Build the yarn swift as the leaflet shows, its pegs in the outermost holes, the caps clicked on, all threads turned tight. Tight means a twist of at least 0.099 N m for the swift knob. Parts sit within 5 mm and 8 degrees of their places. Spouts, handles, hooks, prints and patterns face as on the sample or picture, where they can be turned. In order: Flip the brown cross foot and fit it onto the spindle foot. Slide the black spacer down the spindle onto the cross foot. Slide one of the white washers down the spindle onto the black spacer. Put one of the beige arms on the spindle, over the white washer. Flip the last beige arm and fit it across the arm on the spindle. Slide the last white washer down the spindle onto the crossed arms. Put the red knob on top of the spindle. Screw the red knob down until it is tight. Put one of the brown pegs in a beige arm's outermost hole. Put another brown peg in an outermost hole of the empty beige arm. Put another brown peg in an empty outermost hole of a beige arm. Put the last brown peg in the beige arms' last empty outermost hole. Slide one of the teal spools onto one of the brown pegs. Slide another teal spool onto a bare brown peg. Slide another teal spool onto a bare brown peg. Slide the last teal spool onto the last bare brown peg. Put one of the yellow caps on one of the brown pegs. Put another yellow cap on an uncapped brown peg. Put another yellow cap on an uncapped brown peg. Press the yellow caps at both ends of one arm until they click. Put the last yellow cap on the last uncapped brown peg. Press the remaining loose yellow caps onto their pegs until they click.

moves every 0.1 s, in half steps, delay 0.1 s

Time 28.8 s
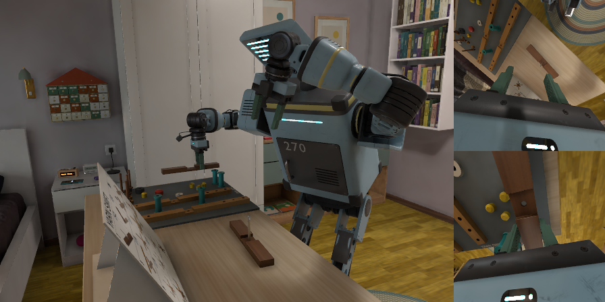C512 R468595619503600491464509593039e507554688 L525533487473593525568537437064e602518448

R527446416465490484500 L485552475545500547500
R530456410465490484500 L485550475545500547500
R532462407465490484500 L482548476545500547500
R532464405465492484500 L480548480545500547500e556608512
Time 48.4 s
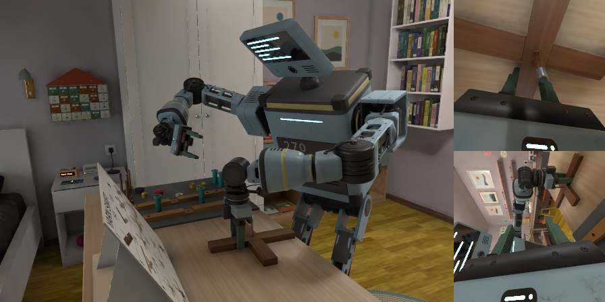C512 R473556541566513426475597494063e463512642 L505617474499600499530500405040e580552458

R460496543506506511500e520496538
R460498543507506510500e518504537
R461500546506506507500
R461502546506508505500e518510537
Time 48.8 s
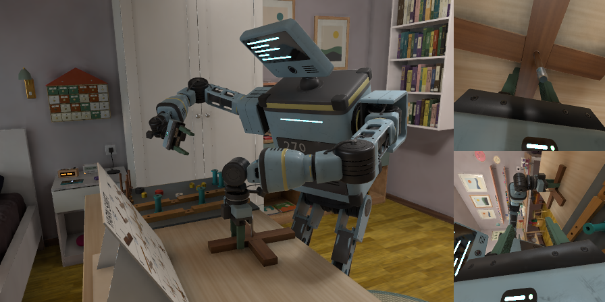C512 R464555550561521424467594500063e468512651 L505617474499600499530500405040e580552458

R464504545508508506500e519510535
R467506544508506506500e517516534
R469512543509506504500e515522531
R470514541509506504500e514524528
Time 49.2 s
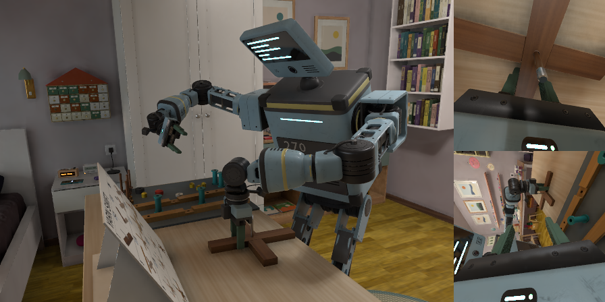C512 R456556560556528422463593507063e472515658 L505617474499600499530500405040e580552458

R472518538510506502500e513528526
R475518535510506502500e510530522
R477520531510506502500e509528519
R479524528511504501500e506532516
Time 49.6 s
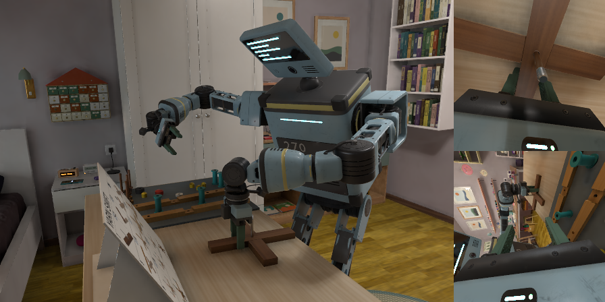C512 R450560569551534421462591515063e474521664 L505617474499600499530500405040e580552458

R479528526512504499500e503536512
R480528520512504499500e499534506
R482528516511502501500e498534504
R483530512512502499500e497532501
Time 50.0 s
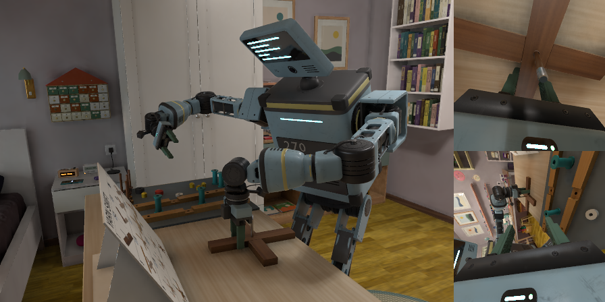C512 R445566574549541423463590524063e475528667 L505617474499600499530500405040e580552458

R483528508513502500500e493530497
R484530506515502500500e492526494
R484528501514500502500e488524488
R484528497515500500500
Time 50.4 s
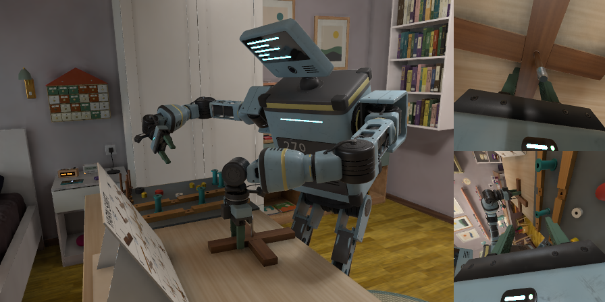C512 R442572576548548426464587533063e474534666 L504617474499600499530500405040e580552458

R483524494517502501500
R483522494516502503500
R481520494518500504500e484518482
R480518491517500506500e481510478
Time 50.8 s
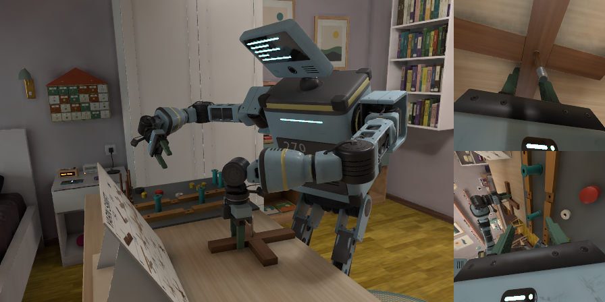C512 R438577575547557432463582544063e471539663 L505617474499600499530500405040e580552458

R481514489517500506500e483500479
R479514493519502506500e482498476
R477510494521502507500e484496477
R477510496521502507500e483496475
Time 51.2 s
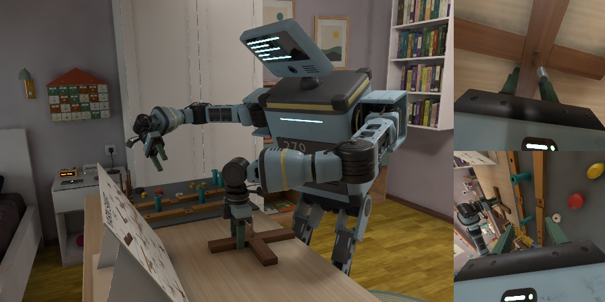C512 R434580573544567441460574555063e468540657 L504617474499600499530500405040e580552458

R477508498523502508500e488492479
R477506503523504508500e486488478
R475502506523504508500e488488479
R474500508524504509500e489488480
